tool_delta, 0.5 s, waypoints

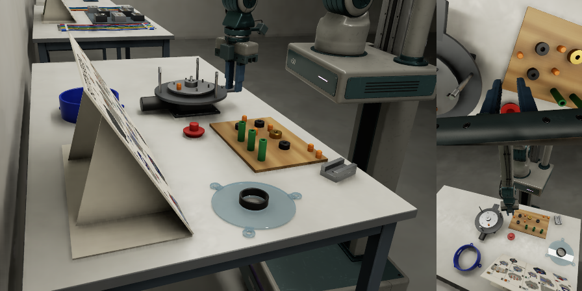R 56 322 1073, -1 100 0, 70 0 -71, 23. Base. Camera 431, 2 42 91, 100 -4 0

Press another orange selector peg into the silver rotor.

R524527551500500503500
